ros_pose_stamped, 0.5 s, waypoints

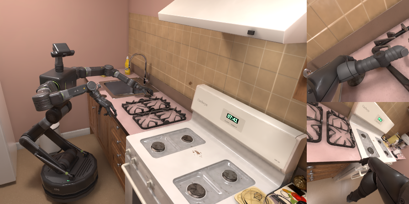R 490 -270 1021, 0 1 -100, 100 -8 0, 96, tips 15 -10 123, 22 113 121, 4 115 124, -10 42 111, -28 92 108. L 693 359 908, 34 7 -94, -77 -55 -32, 80, tips 122 -2 32, 21 -95 125, 4 -99 125, -13 -95 122, -28 -88 109. Base. Camera 943 -1579 1756, -9 90 -42, 99 12 5
right_pose: {position: {x: 0.4898, y: -0.2698, z: 1.0213}, orientation: {x: -0.735, y: -0.678, z: -0.004, w: 0.000}}
right_gripper: {position: 0.0960}
right_thumb: {thumb_x: 0.0146, thumb_y: -0.0102, thumb_z: 0.1233}
right_index: {index_x: 0.0224, index_y: 0.1132, index_z: 0.1211}
right_middle: {middle_x: 0.0037, middle_y: 0.1150, middle_z: 0.1244}
right_ring: {ring_x: -0.0105, ring_y: 0.0422, ring_z: 0.1108}
right_little: {little_x: -0.0280, little_y: 0.0924, little_z: 0.1081}
left_pose: {position: {x: 0.6926, y: 0.3587, z: 0.9084}, orientation: {x: -0.870, y: 0.462, z: -0.134, w: 0.110}}
left_gripper: {position: 0.0800}
left_thumb: {thumb_x: 0.1222, thumb_y: -0.0022, thumb_z: 0.0323}
left_index: {index_x: 0.0214, index_y: -0.0949, index_z: 0.1253}
left_middle: {middle_x: 0.0043, middle_y: -0.0993, middle_z: 0.1250}
left_ring: {ring_x: -0.0127, ring_y: -0.0952, ring_z: 0.1218}
left_little: {little_x: -0.0277, little_y: -0.0884, little_z: 0.1091}
base: {forward: 0.0000, left: 0.0000, turn_left: 0.000}

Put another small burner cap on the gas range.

right_pose: {position: {x: 0.4898, y: -0.2697, z: 1.0213}, orientation: {x: -0.735, y: -0.678, z: -0.004, w: 0.000}}
right_gripper: {position: 0.0956}
right_thumb: {thumb_x: 0.0153, thumb_y: -0.0107, thumb_z: 0.1234}
right_index: {index_x: 0.0223, index_y: 0.1134, index_z: 0.1214}
right_ring: {ring_x: -0.0104, ring_y: 0.0427, ring_z: 0.1111}
right_little: {little_x: -0.0280, little_y: 0.0928, little_z: 0.1080}
left_pose: {position: {x: 0.6525, y: 0.3285, z: 0.9090}, orientation: {x: -0.873, y: 0.462, z: -0.126, w: 0.090}}
left_gripper: {position: 0.0765}
left_thumb: {thumb_x: 0.1221, thumb_y: -0.0018, thumb_z: 0.0328}
left_index: {index_x: 0.0214, index_y: -0.0955, index_z: 0.1252}
left_middle: {middle_x: 0.0027, middle_y: -0.0919, middle_z: 0.1256}
left_ring: {ring_x: -0.0129, ring_y: -0.0949, ring_z: 0.1216}
left_little: {little_x: -0.0268, little_y: -0.0893, little_z: 0.1088}
base: {forward: 0.0000, left: 0.0002, turn_left: 0.000}
